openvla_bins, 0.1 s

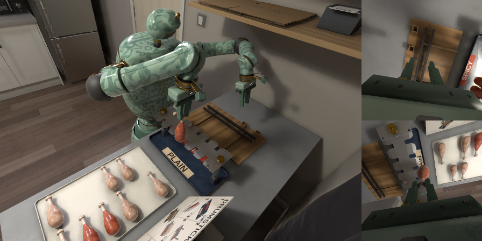R 9 -21 650, -7 73 68, -76 40 -51, 21. L 332 -94 947, 11 85 52, -76 41 -51, 36. Base. Camera 754, 6 -73 -68

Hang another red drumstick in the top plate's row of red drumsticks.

144 121 138 128 128 128 42 128 128 128 128 128 128 84 128 128 128
